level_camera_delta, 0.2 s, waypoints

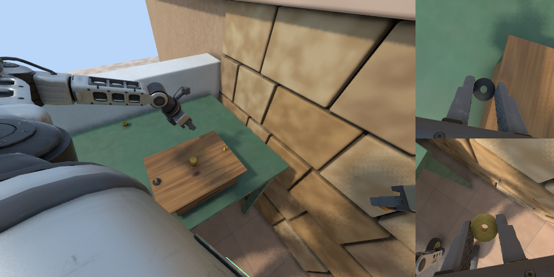R 445 366 110, 7 95 30, 97 0 -24, 29. L -73 415 452, 42 87 27, 55 0 -84, 27. Base. Head 34 48. Camera 548, 0 74 67, 100 0 0

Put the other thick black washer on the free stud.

R500500500500500500471 L552500469500522500474
